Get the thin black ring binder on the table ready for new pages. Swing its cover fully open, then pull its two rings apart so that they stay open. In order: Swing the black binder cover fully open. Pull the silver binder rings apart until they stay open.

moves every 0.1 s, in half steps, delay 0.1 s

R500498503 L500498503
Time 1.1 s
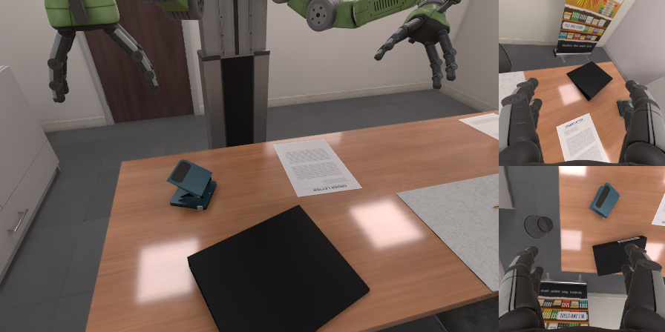C537 R438544364500600500594500533126t518426647i518574647m482574647r482426647e447509436 L589548403460555426409463521126t518574647i518426647m482426647r482574647e560536499

R500502503 L500502503
R500512503e500514497 L500512503e502512499
R500524503e500526497 L500524503e502526499
R500536503e502538499 L500536503e502538499
R500544503e500546500 L501546502e500544500
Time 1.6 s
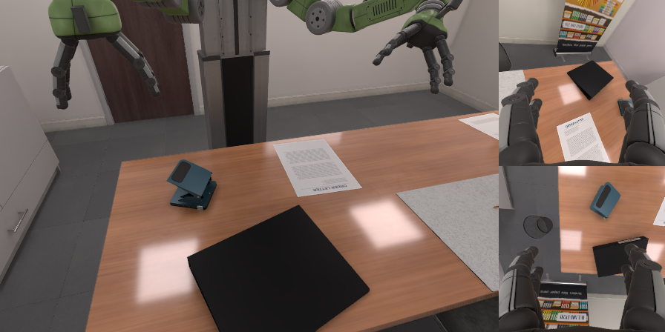C537 R438548365500600500594500533126t518426647i518574647m482574647r482426647e447512436 L589552403460555426409463521126t518574647i518426647m482426647r482574647e560539499

R500556503e500556500 L500556503e500550500
R500552503e500554497 L500552503e500550500
R500546503e500548497 L500546503e502546499
R501540502e500542497 L500540503e502542499
R500540503e500542497 L500540503e502542499
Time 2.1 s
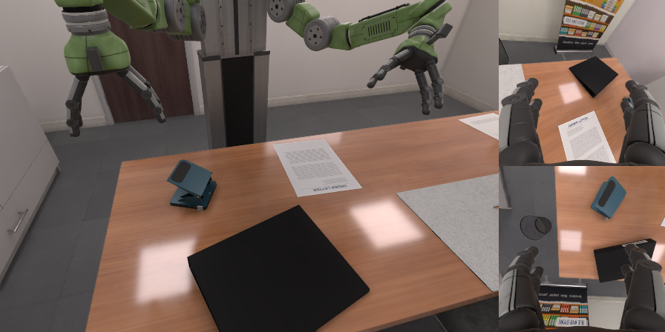C537 R438562364500600500594500533126t518426647i518574647m482574647r482426647e447525436 L589565403460555426409463521126t518574647i518426647m482426647r482574647e559551499

R500540503e500542497 L498542501e502544499
R498540501e500542497 L500542500e502544499
R500540500e500542497 L501540502e502542499
R500540503e500540500 L500538503e502540499
R500538503e500538500 L500536503e502540499
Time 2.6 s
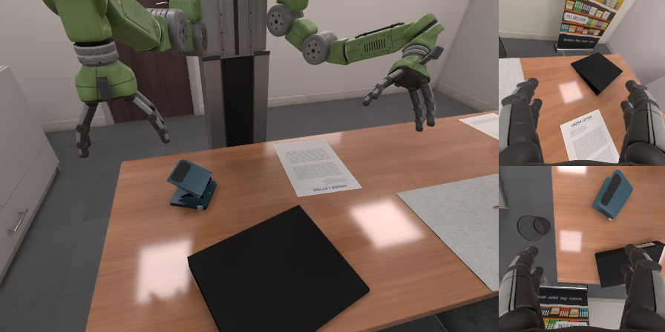C537 R438573364500600500594500533126t518426647i518574647m482574647r482426647e447536436 L589577403461555426409463521126t518574647i518426647m482426647r482574647e559563499

R500536503e500538500 L500536503e502540499
R500536503e500540497 L500538503e502538499
R500538503e502540499 L500538503e502538499
R501534502e502536499 L500534503e502538499
R501524502e500528497 L501524502e502534496
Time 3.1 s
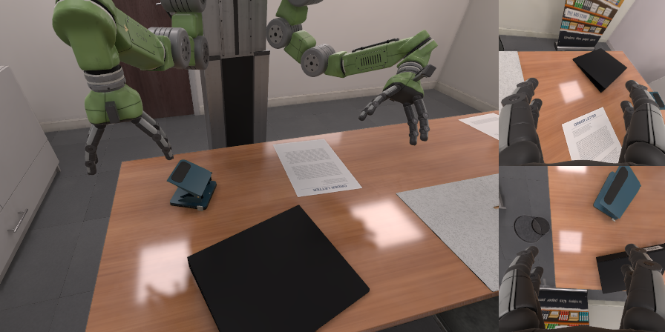C537 R438582364500600500594500533126t518426647i518574647m482574647r482426647e447547436 L589586403460555426409463521126t518574647i518426647m482426647r482574647e559573499

R500510503e500516497 L500512500e502520496
Re499506498
hold
R500500503
L500500503
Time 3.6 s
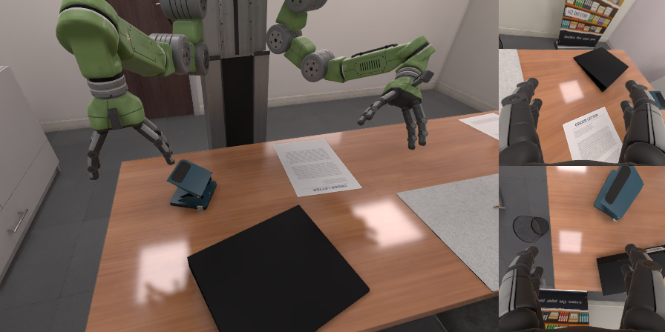C537 R438585365500600500594500533126t518426647i518574647m482574647r482426647e447550436 L589589403460555426409463521126t518574647i518426647m482426647r482574647e560578498

Rt500501500i500499500m500499500r500501500 Lt500499500i500501500m500501500r500499500
R503502503500504500500t500507500i500494500m500494500r500506500 L497502500501500502500t500493500i500507500m500507500r500493500
R507504505500508500500t500512500i500488500m500488500r500512500 L495504497503498503500t500488500i500512500m500512500r500488500
R515510509500518500500t500511500i500489500m500489500r500511500 L488508489507496505500t500489500i500512500m500512500r500489500
R523516512500530500500t500509499i500489499m500489499r500511499 L482512481509496508500t500491500i500511500m500511500r500489500
R531522516500540500500t500506500i500489500m500489500r500511500 L475516469514494512500t500494500i500511500m500511500r500489500
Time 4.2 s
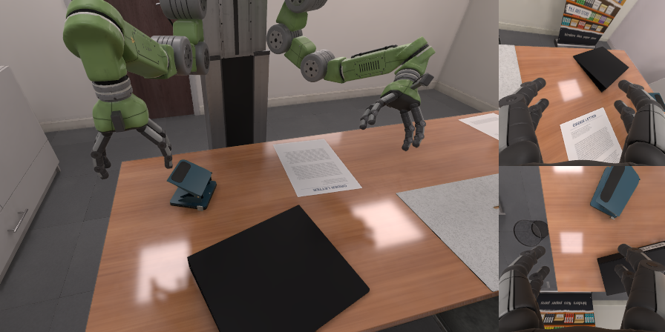C537 R440587365500600500597500524107t518438647i518562647m482562647r482438647e448552437 L587591401460556428410460518107t518562647i518439647m482439647r482562647e560577498

R538528521500548500500t500505500i500489500m500489500r500511500 L469522461520490515500t500495500i500511500m500511500r500489500
R542530523500554500500t500505500i500488500m500488500r500512500 L462524456522488518500t500495500i500511500m500511500r500489500
R544532526500556500500t500507500i500489500m500489500r500511500 L457528453523486520500t500493500i500511500m500511500r500489500
R544534529499554498500t500508500i500496500m500496500r500504500 L454528452526486520500t500492500i500511500m500511500r500489500
R542534530499554498500t500509500i500495500m500495500r500505500 L452530454528484519500t500492500i500505500m500505500r500495500
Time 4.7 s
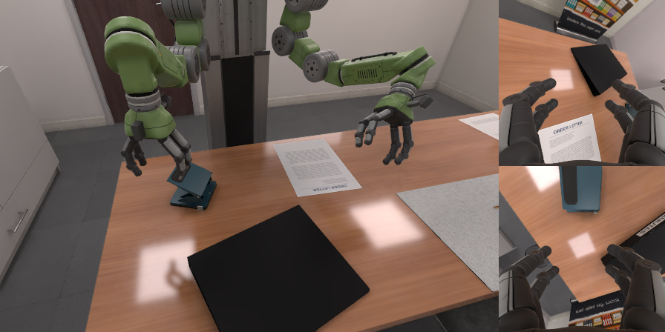C537 R451595371499600500598501478081t518448647i518545647m482545647r482455647e451559442 L578597389457563435417445501082t518552647i518455647m482455647r482546647e560576492

R542534533500554500500t500509500i500496500m500496500r500504500 L452530456528484519500t500492500i500505500m500505500r500495500
R544536536502554499500t500498500 L451530458527484517500t500491500i500504500m500504500r500496500
R544536539502554499500t500507500i500482498m500482498r500518498 L449528459527482517500t500502500i500502500m500502500r500498500
R544536542502554499500t500503500i500499500m500499500r500501500 L446530461527482517500t500492499i500517497m500517497r500483497
R546538545500556500500t500510499i500490498m500490498r500510498 L443530464528482516500t500497500i500501500m500501500r500499500
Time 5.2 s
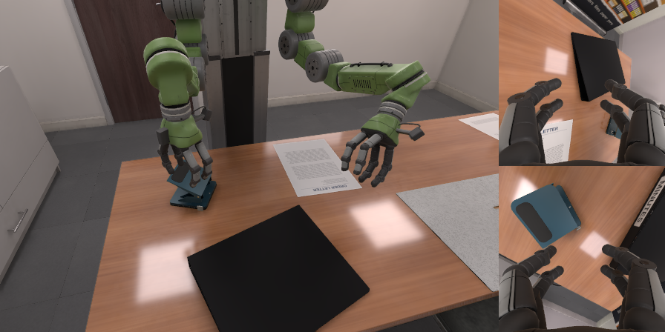C537 R461603379500600500579500438068t518454647i518539647m482539647r482461647e455569450 L566605379455571446427436476065t518542647i518461647m482461647r482539647e560572481

R548540546500556500500t500501500i500508501m500508501r500492501 L442530467528482516500
R547540549499554498500t500499500 L444530468528482516500t500499500
R546540550500552497500 L443532471527482514500
R545538549502550499500e503528536 L445530473526482513500
R540536547502546499500e499520534 L447530479523482512500
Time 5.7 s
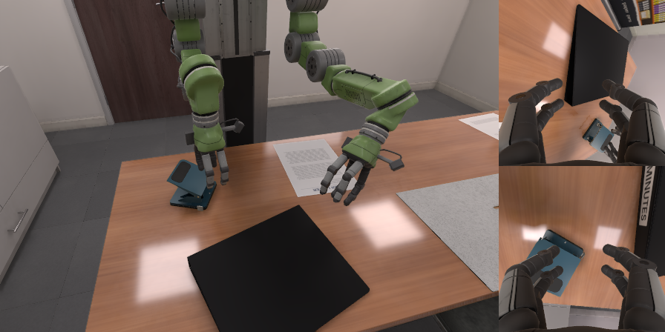C537 R475615392500600500535500406065t518459647i518540647m482540647r482460647e457580461 L549615369452577459445437446060t518538647i518463647m482463647r482538647e558568470

R535530541502540499500e497514531 L463532489516486510500
R530524535500534500500e498514522 L480534498506492508500e497504493
R520516525500524500500e498510514 L495526504499496506500
R513510516500514500500e499506508 L501516507497498505500
R506504508e500502503 L502508506
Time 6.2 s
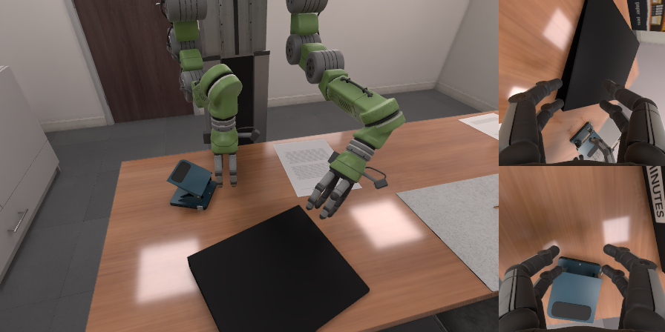C537 R483622400499600500506500400066t518459647i518541647m482541647r482459647e456584468 L543623367449577462455438435060t518538647i518462647m482462647r482538647e556568466

R503500503499502498500
hold
hold
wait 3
R498498504 L500498503
hold
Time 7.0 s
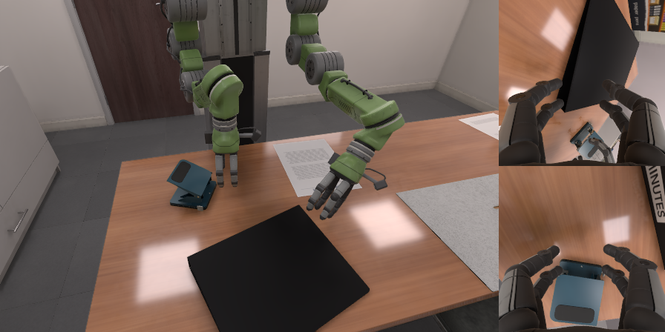C537 R484622401500600499504499400066t518459647i518541647m482541647r482459647e456584469 L543624367449576461456437436060t518538647i518462647m482462647r482538647e557570466

hold
hold
R501508502 L497506503498500501500t500496500i500504500m500504500r500496500
R500518500e498502501 L495518504495500504500t500495500i500505500m500505500r500495500
R498536501e498496501 L493536503492498506500t500495500i500505500m500505500r500495500e500530510
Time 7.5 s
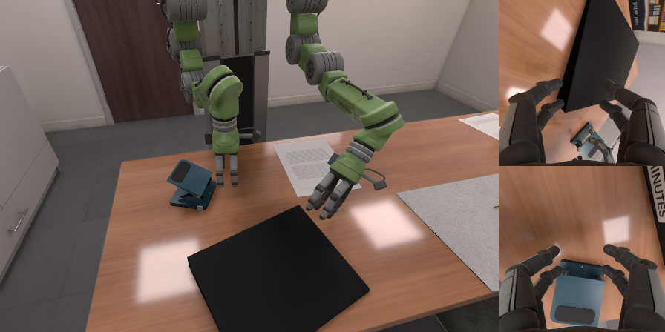C537 R484623401500600499504499400066t518459647i518541647m482541647r482459647e456585469 L542625367448576461456437436057t518536647i518464647m482464647r482537647e556570467

R496552501 L491546502491498508500t500495500i500505500m500505500r500495500
R496564501500500500500 L486540498494498505500t500495500i500505500m500505500r500495500
R494564499 L480522491495498504500t500495500i500505500m500505500r500495500
R488548502 L476512489t500495500i500506500m500506500r500494500
R478526502 L474506490t500495500i500506500m500506500r500494500
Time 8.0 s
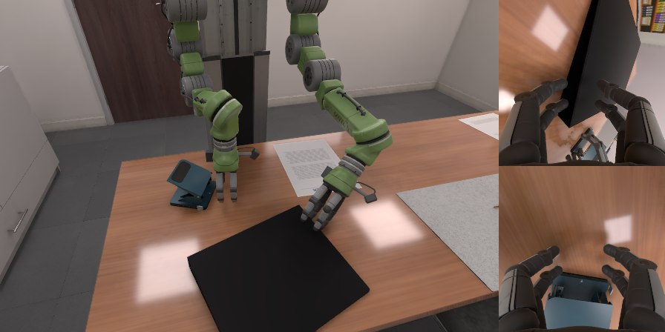C537 R482638401500600500504500400066t518459647i518541647m482541647r482459647e455589471 L539633366445571456460431439042t518529647i518471647m482471647r482529647e556576468

R473508504 L477500490t500495500i500506500m500506500r500494500
R469502507 L484498493t500495500i500506500m500506500r500494500
R468498505 L492500496t500495500i500506500m500506500r500494500
R467498504r500500499 Lt500495500i500506500m500506500r500494500
R466500502 Lt500495500i500506500m500506500r500494500
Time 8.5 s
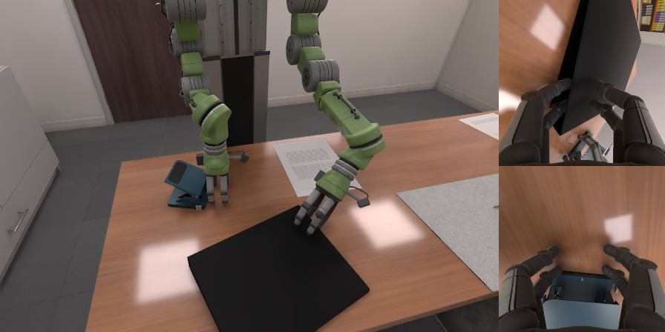C537 R475640401500600500504500400066t518459647i518541647m482541647r482458647e454591474 L535634364445571456460431439025t518521647i518480647m482480647r482521647e554576466

R466498502 Lt500495500i500506500m500506500r500494500
R471498503 Lt500495500i500506500m500506500r500494500
R480498504r500502500 Lt500495500i500506500m500506500r500494500
R496492501r500503500 Lt500495500i500506500m500506500r500494500
R512480496500498500500 Lt500495500i500506500m500501500r500494500
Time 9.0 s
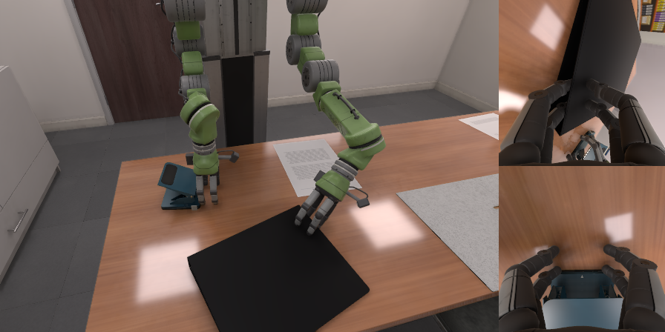C537 R469640402500600500504500400066t518459647i518541647m482541647r482458646e453591476 L534634364445571456460431439009t518513647i518488647m482487647r482513647e554576466

R520458487500492500500m500500499 Lt500495500i500506499m500500499r500499499
R521436478500484500500r500500501 Lt500497498i500506497m500508497r500493497
R520418464500476500500r500499500 L503498500500502500500t500492496i500515493m500518493r500484493
R515414449500466500500 L506498501500506500500t500486493i500522488m500525489r500477489
R500434430500448500500 L512498498499512498500t500486493i500524487m500524488r500474487
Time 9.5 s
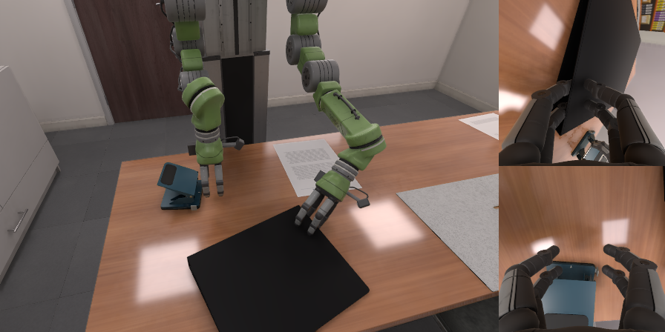C537 R473625395500600500518500402066t518459647i518541647m482541646r482459647e454585469 L535634364444570456460431440002t518510646i518491647m482490646r482512647e554576466

R483460416500432500500 L519500498500516497500r500473486
R470480411500426500500 L523500497503520497500r500475487
R459488417498424501500 L526500494503524497500
R451494426497422500500 L528500493502528496500
R445496431497422500500 L527498496501528494500
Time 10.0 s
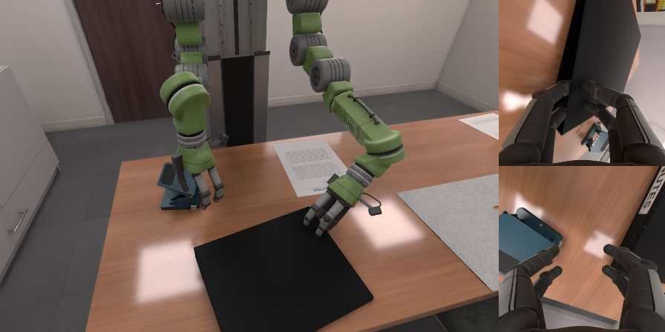C537 R467617374500600501572501431066t518459647i518541647m482541646r482459646e457573450 L540634362437569465452430447000t519507645i518491647m482491646r482511646e559572458

R439498436498422501500 L529498497501528494500
R435498442498424501500 L527498496502528496500
R437500448497428500500 L525500493502524496500
R443500451497434500500 L520498496501520494500
R456498464498448501500 L513498503501514494500
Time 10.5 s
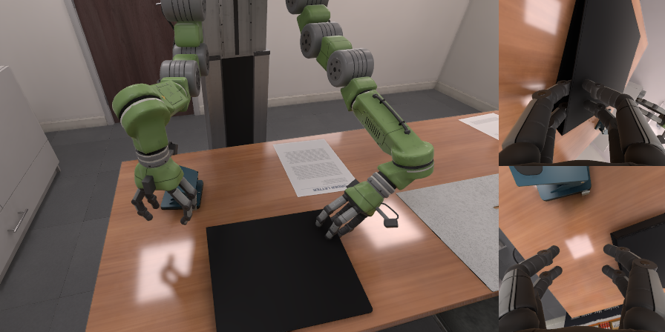C537 R451617358501600500600499492066t518459647i518541647m482541646r482459646e452566435 L547634360431569480442429460000t519507645i518492647m482491646r482511646e568561442

R472498479498466501500 L506496508501510494500
R488498494498484501500 Lt500490495i500524486r500476489
hold
hold
R501498502 L499498506
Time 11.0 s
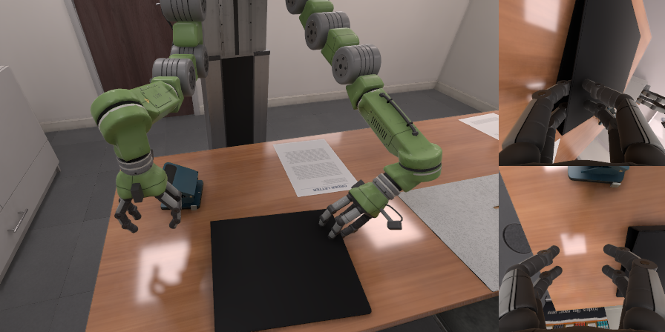C537 R446617353500600500599500513066t518459647i518541647m482541646r482459646e450564430 L548634360430569483439430463000t519507645i518491647m482491646r482511646e570558438

hold
hold
hold
L500496503493502495500t500491496i500523487m500521489r500478490e494524512
L500494503486504496500i500522488m500520490r500479491
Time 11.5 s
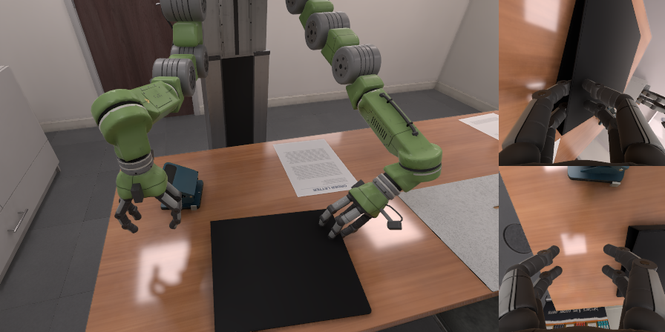C537 R446617353500600500599500513066t518459647i518541647m482541646r482459646e450564430 L548634360430569483439430463000t519507645i518491647m482491646r482511646e570558438

L501488507475504492500t500492496i500521488
L499482508464506490500t500492497m500519491r500480492
L499478511454506491500t500493497i500521489
L499476511447506491500m500518491
L500476513443506492500i500521489r500480492
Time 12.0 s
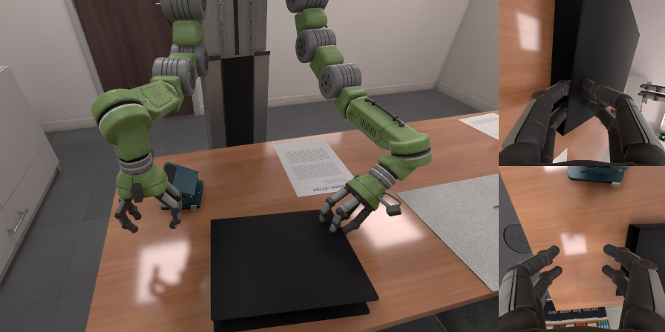C537 R446617353500600500599500513066t518459647i518541647m482541646r482459646e450563430 L548631361431566468436425483000t519507645i518491647m482491646r482511646e566575452

L498476514443506492500
L500476516444506494500
L500478516443508497500i500521488
L500480516445512498500
L501482517448514499500
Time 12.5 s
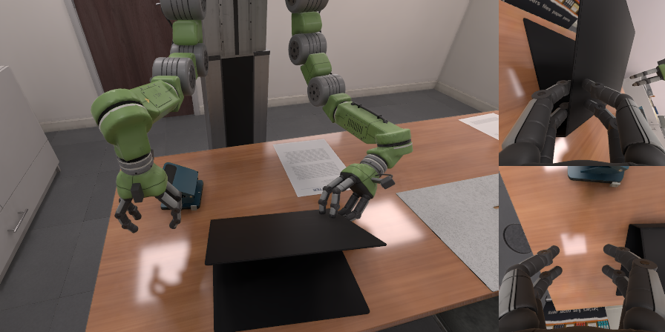C537 R446617353500600500599500513066t518459647i518541647m482541646r482459646e450563430 L548624364430542442435429527000t519507645i518491646m482492646r482511647e562589470

L504486517451516496500i500520490m500515492
L503486516453518496500
L503488516458518495500t499494497i500520489r500479490
L503490516461520493500e516502485
L503490516467522491500
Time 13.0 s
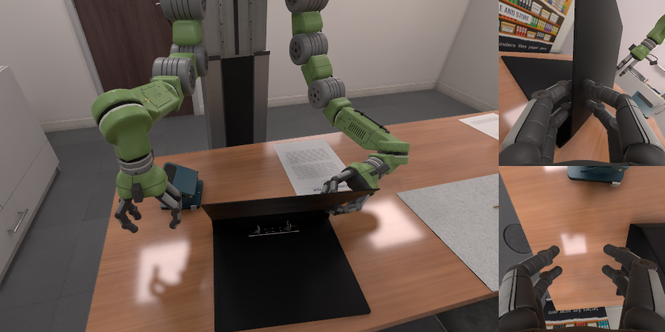C537 R446617353500600500599500513066t518459647i518541647m482541646r482459646e450563430 L548620368422518440441449562000t519507645i518492646m482494646r482510647e564593473

L501492514471522490500i500519491m500513493r500479489
L503492513473522489500
L501496514474524487500
L499496518479524484500
L500498523484524480500
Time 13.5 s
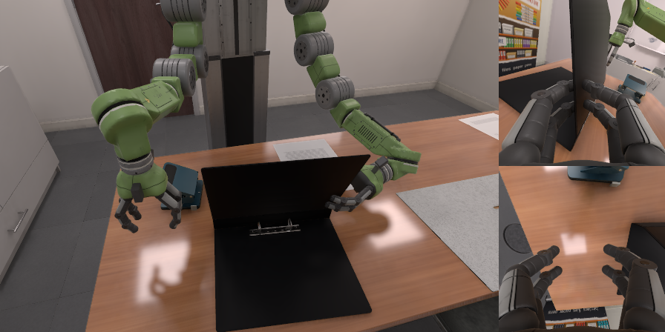C537 R446617353500600500599500513066t518459647i518541647m482541646r482459646e450564430 L548618371412510453453472584000t519506644i518493645m482494646r482509647e569590467

L500500528484524477500
L498500530484526477500
L497504531486526476500t500496499
L496512534487526474500
L495522538487526474500m501515492r500483491
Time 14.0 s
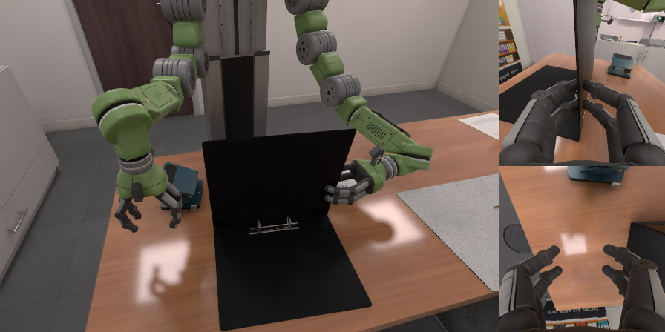C537 R446617353500600500599500513066t518459647i518541647m482541646r482459646e450564430 L548618378407520471469493595000t519507644i518494645m482493646r482507646e571586463

L491532540484526474500
L492544538484526477500t499491496i500514493m500516491r500485492
L494554533485524481500
L496552524490518488500
L496542514494512492500
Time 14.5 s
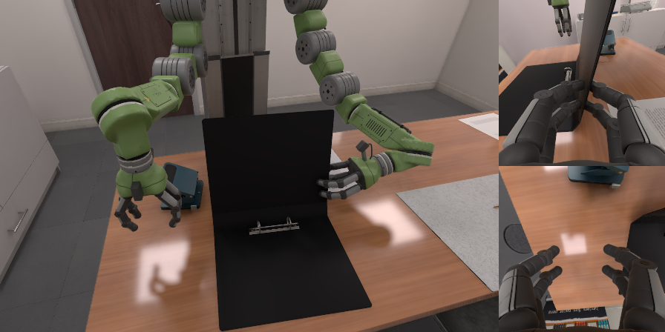C537 R446617354500600500599500513066t518459647i518541647m482541646r482459646e450564430 L547624388407533486490514599000t519511646i518498643m482493645r482507645e571585462

L498516504495506497500
hold
hold
L498496504
hold
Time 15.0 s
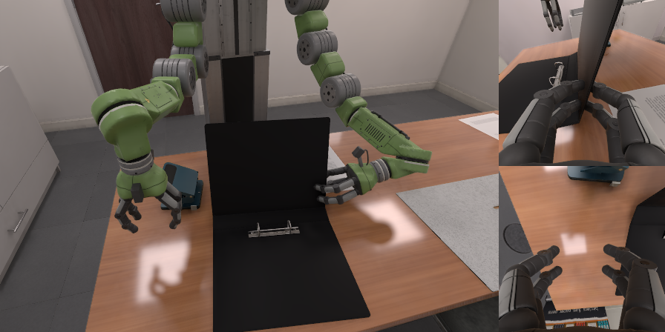C537 R446617353500600500599500513066t518459647i518541647m482541646r482459646e450564430 L547628389407535489495517598000t518511646i518498643m482493645r482507645e571586462

hold
hold
L500498500
L500498500
hold
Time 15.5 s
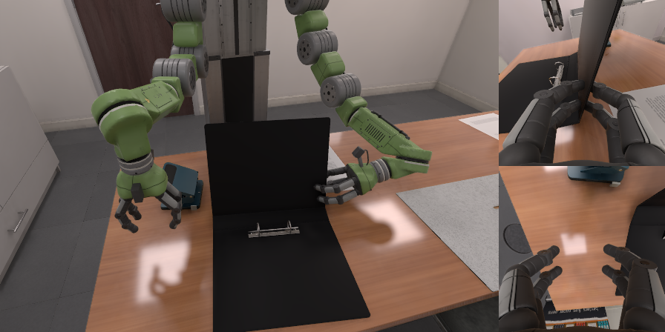C537 R446617353500600500599500513066t518459647i518541647m482541646r482459646e450564430 L547628388407535489495517598000t518511646i518498643m482493645r482507645e571586462

hold
Rt500498500i500502499m500502500r500499500 Lt500490495i500509496m500514493r500487494
Rt500493500i500508499m500507500r500493500 Lt500496499i500504499m500506498r500494498
Rt500487500i500513500m500513501r500487500 Lt500501500i500499500m500499500r500501500
Rt500486500i500515500m500515500r500485500 Lt500501500
Lt500502500i500498500m500498500r500501500
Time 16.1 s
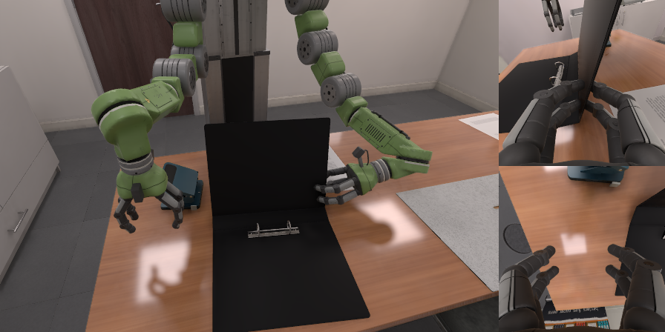C537 R446617353500600500599500513084t518450647i518550647m482550647r482451647e450564430 L547628388407535489495517598000t518512647i518497644m482492646r482508646e571585461

Lt500502500i500498500m500498500r500502500
Rm500502500 Lt500504500i500495501m500495500r500505500
Lt500509500i500486502m500488500r500512500
Lt500511499i500483502m500486500r500514500
Lt500509500i500485502m500488501
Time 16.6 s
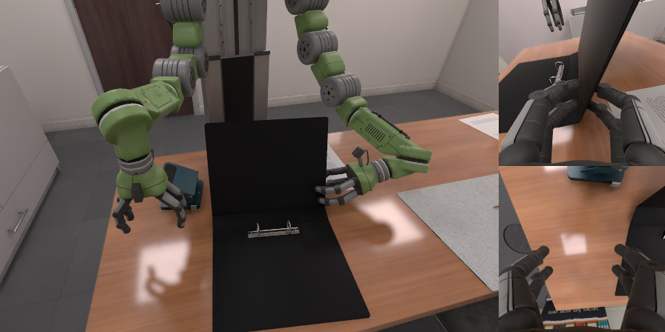C537 R446617353500600500599500513098t518443647i518557647m482558646r482443647e450564430 L547628388407535489495516598010t518517647i518491644m482487646r482513646e571585461

hold
Lt500502500i500495500
Li500497500
L499490506496502498500
L497480513492502496500
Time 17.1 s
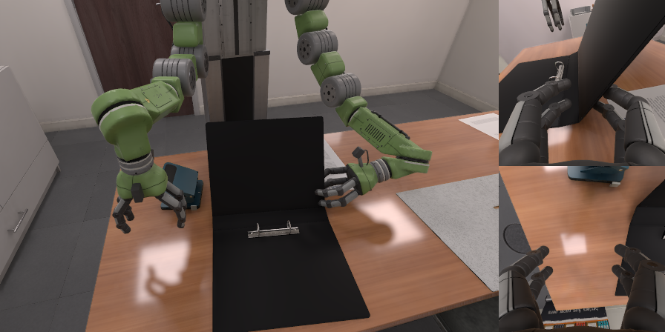C537 R446617353500600500599500513098t518443647i518557647m482558647r482443647e450564430 L547628388407535489495517598036t518527647i518476646m482475647r482524646e571585461

L496464521485504494500
L494452528481504492500
L494436533478502489500t500499500
L494426541480500485500
L496418552482498481500t500498500
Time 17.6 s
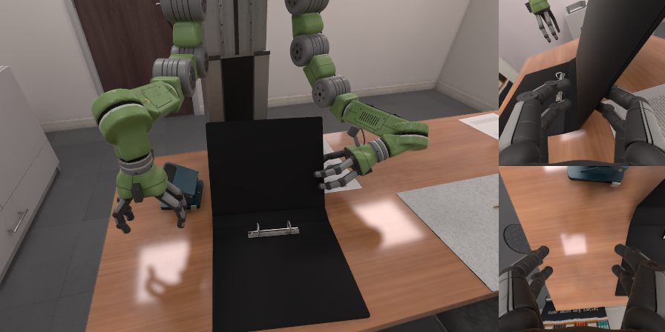C537 R446617353500600500599500513098t518443647i518557647m482558647r482443647e450564430 L545617394410541485499532595036t518528647i518475646m482475647r482524646e567590471

L493416562484496477500
R508500504 L492432576482498471500
R519500508 L489458588477502465500e459514577
R541502513 L486498594474506462500
R563502518 L483534591471512464500
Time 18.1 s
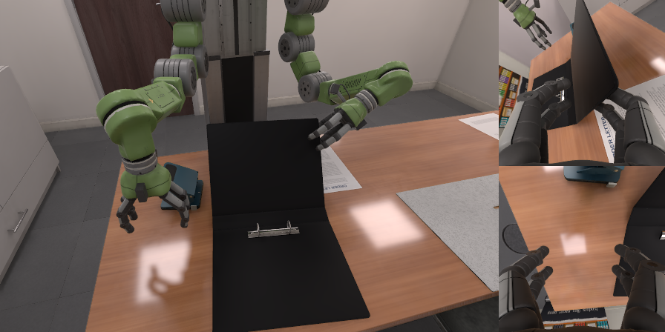C537 R448617354500600500599500513098t518443647i518557647m482558647r482443647e450564430 L544601410422557474506547588035t518526647i518475646m482475647r482524646e558593489

R582504522 L484564579471520467500
R597506525500502500500 L487584570472526471500
R603508525 L488592558471532474500
R602508528 L488594548471534474500t500501500
R601508527e536504512 L489584537474534477500e481512533
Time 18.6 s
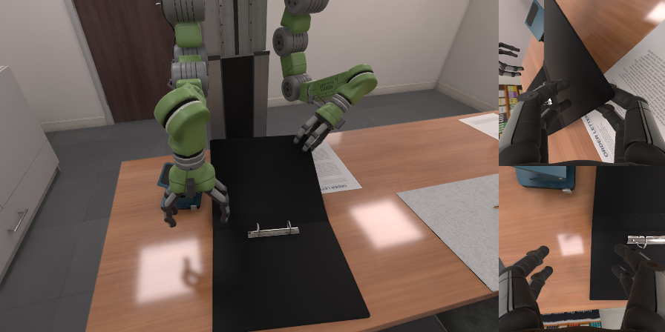C537 R472619360499600500599501512098t518443647i518557647m482558647r482443647e459568435 L540620431436571469539564566035t518526647i518475646m482475647r482524646e545602512

R601508527 L491570528478530482500
R602506528500502497500 L495552519483524485500
R602506528 L496534511488516489500
R601508527 L498516504492510493500
R597510525 Lt500499500
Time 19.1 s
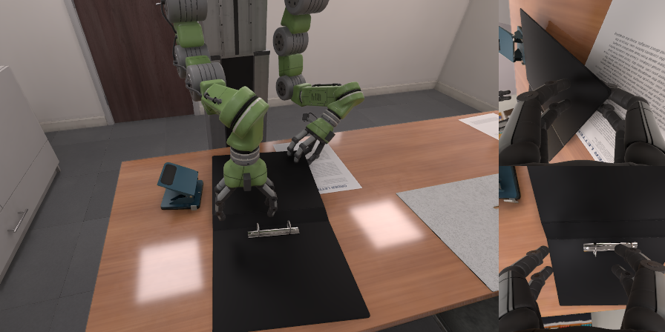C537 R499622366500600500599500511098t518443647i518557647m482558647r482443647e469569437 L539635436440574471560566544036t518527647i518475646m482475647r482524646e540605520

R576524521
R551540515
R525542508
R507532502499502498500
R498516501
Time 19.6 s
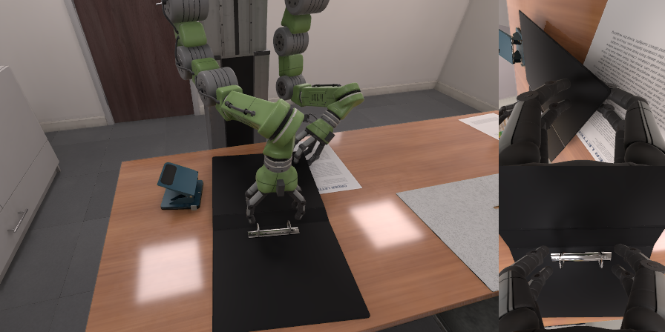C537 R514630370500600500599500511098t518443647i518557647m482558647r482443647e476573437 L539635436440574471561567543035t518527647i518475646m482475647r482524646e540605521

Lt501499500
L500500503
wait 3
Lt499500500
R497498500 L497498503
hold
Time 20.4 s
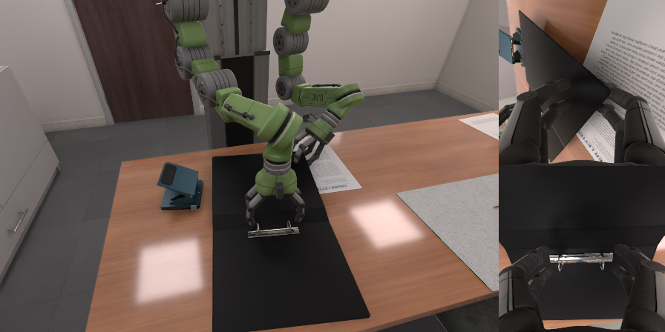C537 R514631370500600500599500510098t518443647i518557647m482558647r482443647e476574437 L539636436440574471561567543035t519526647i518475646m482475647r482524646e540605521

hold
L498500501
hold
R500502503
R500508503
R498518501 Lt500501500
R498528501500498500500
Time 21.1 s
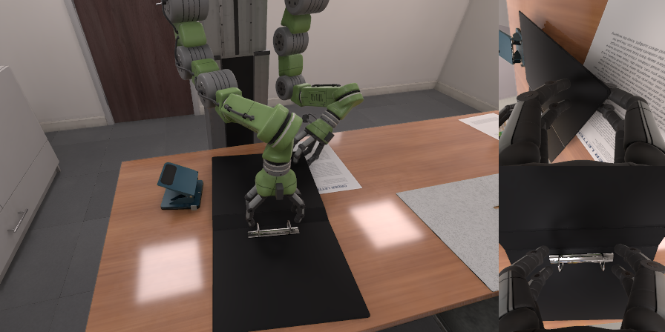C537 R514632370500600500599500510098t518443647i518557647m482558647r482443647e476575437 L539636437440574471561567543035t518526647i518475646m482475647r482524646e540605521

R498532501
R497528503e498504501
R497518503e498496501 L501498502e502506496
L511498504
L521498504t500499500
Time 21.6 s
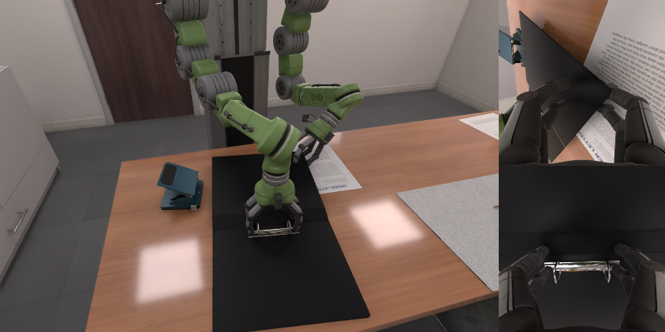C537 R514639370500600500599500511098t518443647i518557647m482558647r482442646e476576437 L539636436440574471561567543036t518527647i518475646m482475647r482524646e540605521

L528496503
L532498505
L535494505t501499499r500501500
L534484504
L525466503
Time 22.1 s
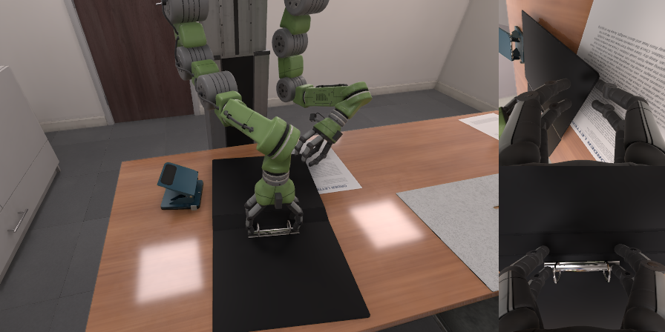C537 R514639370500600500599500511099t518443647i518558646m482558647r482442646e476576437 L545635437440574470561567543036t518527647i518475646m482475647r482524646e541606518

L515454503t500499501
Rr500501501 L510460502t499499501
L504474502
hold
R498504501
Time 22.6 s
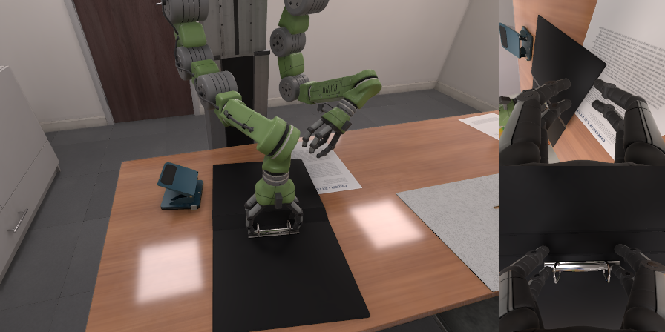C537 R514639370500600499599500511099t518443647i518558647m482557647r482442647e476576437 L551626438440574470561566543034t518525647i518475646m482475647r482525646e543603514

hold
hold
R498502501t500504500i500495500m500495500r500504500 L489500496503496497500t500495500i500503501m500505500r500496501
R497500500t500510500i500490500m500490500r500510500 L476502489505490493500t500494500i500504501
R499498498t500511500i500488500m500488500r500512500 L453504476508480488500t500494500m500506500r500496500
R499496498t500508500i500488500m500487500r500512500 L434504466511470481500t500494500i500506500m500506500r500494500
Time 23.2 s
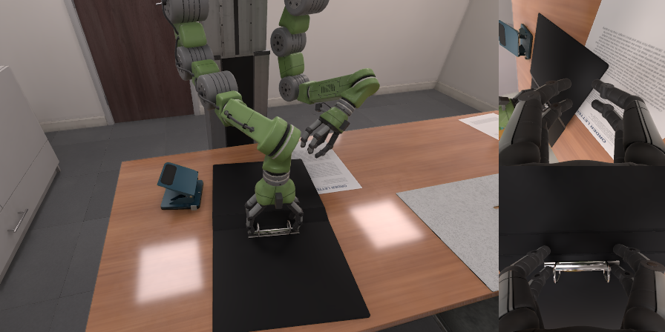C537 R514639370500600500599500511095t518445647i518556646m482556646r482443647e476576437 L549626437441575471561565546031t518523647i518476647m482477647r482524647e543604515

R498496501t500505500i500488500m500487500r500512500 L419506457512464477500t500494500i500506500m500506500r500494500
Rt500503500i500488500m500488500r500512500 L412508455510460477500t500494500i500506500m500506500
Rt500504500i500495500m500495500r500512500 L418520458504460479500t500494500i500506500m500506500r500494500
Rt500506500i500495500m500499500r500505500 L434532466502468483500t500494500i500506500m500506500r500494500
Rt500509500i500496500m500501500r500499500 L462538482501482492500t500494500i500506500m500506500r500494500
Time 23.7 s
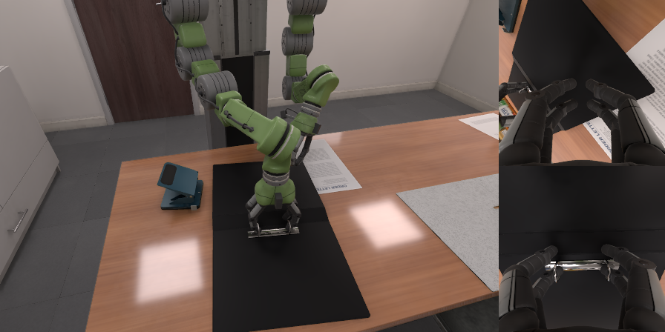C537 R514638370500600500599500511064t518457647i518537646m482538646r482461647e476575437 L529630426469588464553548570012t518512647i518485647m482486647r482516647e545606519

Rt500502499i500494499m500493499r500506499 L485538494t500494500i500506500m500506500r500494500
Rt500510498i500481496m500478496r500521496 L498534501i500506500m500506500r500494500
Rt500520495i500467489m500462489r500537489 L501528504i500506500r500494500
Rt500526493i500464485m500458485r500542484 L500522503t500495498i500507497m500506497r500494497
Rt500496502i500514504m500500502r500500502 L500522503t500487494i500519490m500519490r500484492
